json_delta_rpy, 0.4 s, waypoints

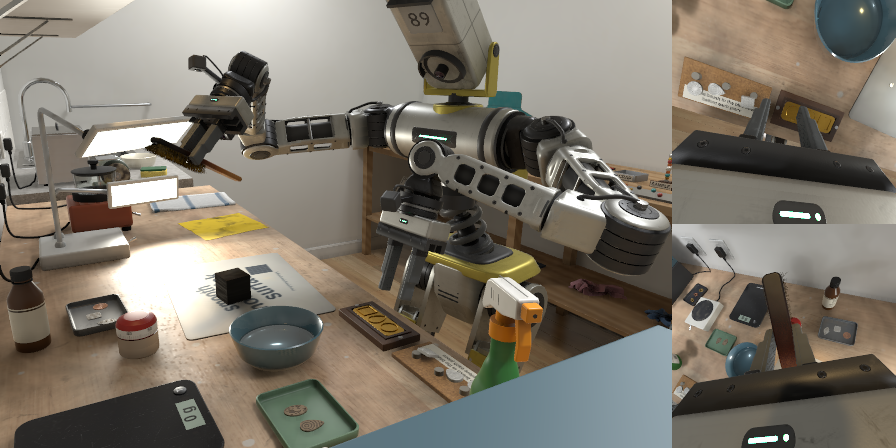R 592 -108 1182, 72 28 -63, 36 -93 0, 24. L 384 177 985, 32 -1 -95, -4 -100 0, 38. Base. Camera 944 734 1324, -59 -75 -29, -79 62 0

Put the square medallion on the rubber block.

{"right": {"position": {"x": -0.8, "y": 1.2, "z": 0.7}, "rotation": {"roll": -0.1, "pitch": -0.1, "yaw": 0.0}, "grip": 0.00}, "left": {"position": {"x": -17.7, "y": 64.9, "z": -28.3}, "rotation": {"roll": -0.7, "pitch": -4.2, "yaw": -1.7}, "grip": 0.34}}
